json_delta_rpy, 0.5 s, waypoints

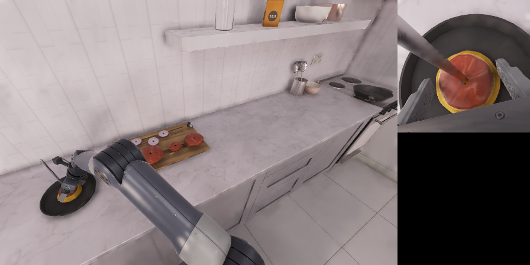R 645 443 47, 22 60 -77, 94 -35 -1, 85. Base. Camera 18 116 701, 69 -36 -63, -46 -89 0

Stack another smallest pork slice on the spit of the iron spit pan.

{"arm": {"position": {"x": -5.3, "y": -14.0, "z": 28.4}, "rotation": {"roll": 0.2, "pitch": -0.1, "yaw": 0.0}}, "base": {"forward": -0.1, "left": 0.2, "turn_left": 0.0}}
